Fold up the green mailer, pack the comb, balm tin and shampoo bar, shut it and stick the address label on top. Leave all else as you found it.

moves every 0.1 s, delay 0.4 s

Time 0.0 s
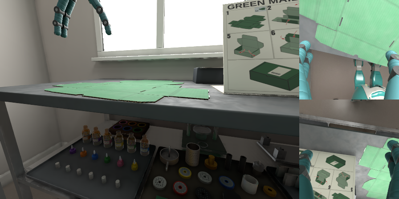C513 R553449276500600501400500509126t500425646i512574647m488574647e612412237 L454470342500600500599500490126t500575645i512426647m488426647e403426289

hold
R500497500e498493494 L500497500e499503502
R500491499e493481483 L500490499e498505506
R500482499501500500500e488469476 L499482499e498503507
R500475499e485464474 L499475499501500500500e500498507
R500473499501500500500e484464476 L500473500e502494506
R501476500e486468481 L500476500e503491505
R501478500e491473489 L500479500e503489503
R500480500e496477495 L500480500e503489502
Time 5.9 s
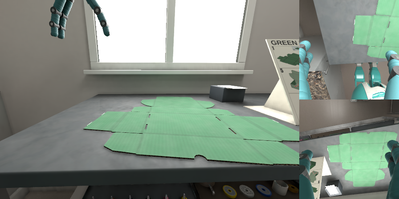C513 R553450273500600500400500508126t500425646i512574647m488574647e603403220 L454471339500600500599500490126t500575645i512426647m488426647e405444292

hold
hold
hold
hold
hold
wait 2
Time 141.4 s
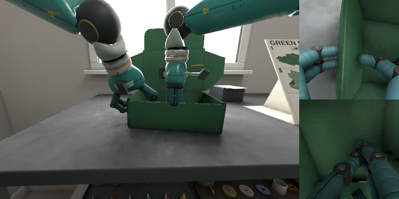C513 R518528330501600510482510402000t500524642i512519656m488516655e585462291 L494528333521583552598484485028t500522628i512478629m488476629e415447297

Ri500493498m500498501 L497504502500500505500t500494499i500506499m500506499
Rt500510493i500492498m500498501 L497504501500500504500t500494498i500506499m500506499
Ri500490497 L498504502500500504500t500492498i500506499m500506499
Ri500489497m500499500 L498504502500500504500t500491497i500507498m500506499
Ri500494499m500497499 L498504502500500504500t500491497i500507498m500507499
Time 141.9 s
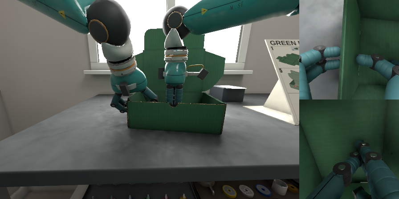C513 R518528330502600510482510402000t500523642i512519657m488517656e584462291 L493529333513584553599494485021t500519627i512481628m488481629e419446299

Ri500498500m500496499 L498504502t500490496i500508497m500508498
Rm500491497 Li500509497
Ri500498501m500490497 Lt500489495i500510497m500508497
Rm500488496 Lt500489494m500509497
Rm500494498 Lt500488494i500510496
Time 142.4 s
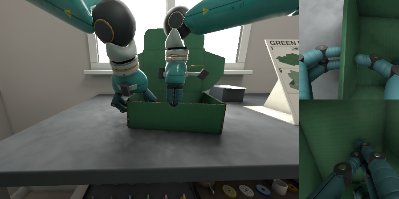C513 R518528330501600510482510402000t500523642i512518656m488518657e585462291 L492529333508584554599500485017t500517628i512483629m488483629e421446299

Ri500493498m500497500 Lt500487493i500511496m500509497
Ri500491497
Ri500490496 Lt500486492i500512495m500510496
Ri500489496m500497500
R500502504501499503500i500489495m500496500
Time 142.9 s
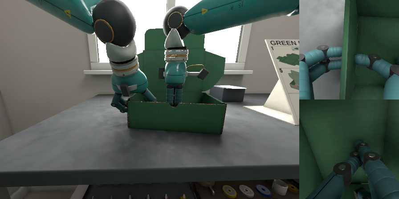C513 R518528330502599510482510402000t500522643i512519657m488515655e584462291 L492529333508584554599500485013t500515629i512485629m488485629e421445299

R497483511500497508500i500492498m500496500 Lt500486490i500512494m500511495
R492469516501498515500i500496499m500493499
R488466518501500521500i500497501m500495499 Lt500485490i500513495m500511496
R487472517502502525500t500510493m500495498 Lt500486491i500511496m500510497
R488475514505502526500e524507490 Lt500485489i500512495m500511496
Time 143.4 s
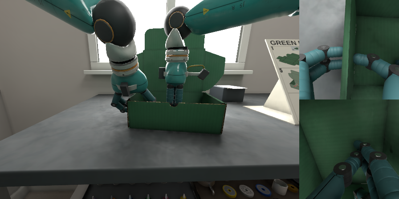C513 R517526331496600509484508402000t500524642i512516655m488518657e586462290 L492529333508584554599500485011t500514629i512486628m488486629e421445299

R490478511506502525500i500493499m500494497
R491480509507502525500i500494499m500496499
R490485507507503526500
R489487508507503526500
R487492509506502525500i500494498m500496500
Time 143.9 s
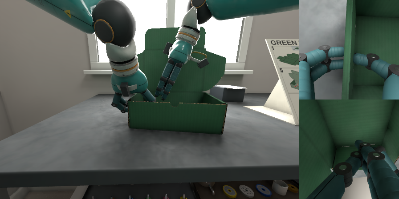C513 R510510339455588515479506402000t500524642i512519657m488517655e597464285 L492529333508584554599500485010t500514629i512487629m488487629e421446299

R483498509505502525500m500495501
R479505509505502526500i500493497
R477511510505502526500i500495499m500493499
R478515507506501525500t500509493m500495499
R482517503507500525500i500496500m500494498
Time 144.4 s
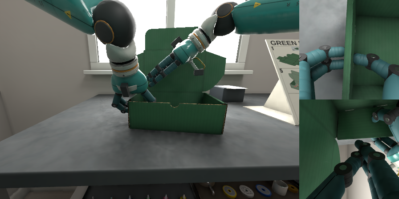C513 R502502344420555526472504404000t500524642i512518656m488518656e605479280 L492529333508584554599500485009t500514629i512487629m488487629e421446299

R490514502505501519500m500498498
R496508501t500510493i500495500
R499501500501500502500t500509494i500495500m500498498 Lt500485488i500511495m500509497
Rt500509494i500491499m500497499
Ri500493499
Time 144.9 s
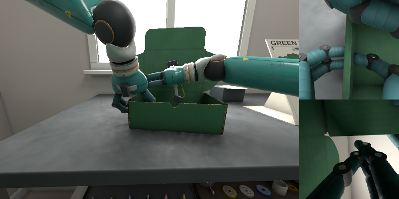C513 R492507347406512531469499405000t500524642i512518656m488518656e597509273 L492529333508584554599500485009t500514629i512488629m488487629e421446299

Ri500494498m500497500
Rt500508494m500497501
Ri500494498
R499502500i500491497m500497501
Rt500509493i500495499m500497500
R500501500t500509494m500498499
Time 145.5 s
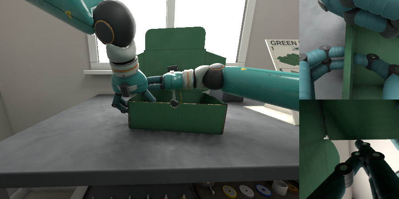C513 R491507347405510531469500405000t500524642i512518656m488517655e596511273 L492529333508584554599500485009t500513629i512487629m488487629e421446299

Rt500509493m500498499
Ri500496500
Rm500497498
Ri500495501e505491503
Rt500509494i500495500e509483506
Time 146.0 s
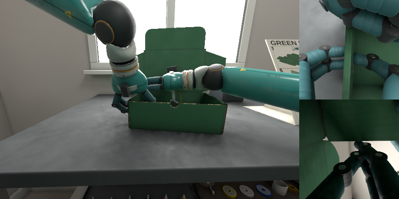C513 R491507347405510531469500405000t500524642i512518656m488519656e596511273 L492529333508584554599500485009t500513629i512488629m488487629e421446299

R501499501t500509493i500493499m500498500e509481506
Rt500509494i500496499m500498501e507482505
Ri500495498m500498501e506483505
R500500501i500495498m500498501e505485505
Rt500510493i500495497m500498501e503491503
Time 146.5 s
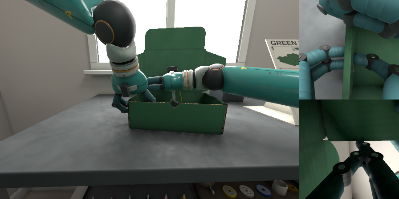C513 R491507347405510531469499405000t500524642i512522658m488517655e599506275 L492529333508584554599500485009t500513629i512488629m488487629e421446299

Rm500498501 Lt500484487i500511496
Ri500495496m500499500
Ri500492496m500498499
Ri500495499m500495498
R501501501m500494498
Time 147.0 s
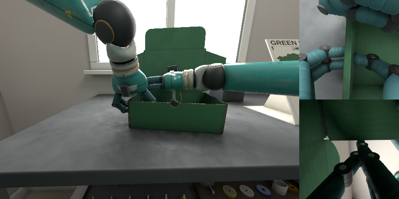C513 R491507347405510530469499405000t500524642i512520657m488519657e601499277 L492529333508584554599500485009t500513629i512488628m488487629e421445299

R502506501t500510493i500497501m500494498
R502510500t500510493m500494497
R501510500
R500509500i500495500
R500511500t500509494m500493496
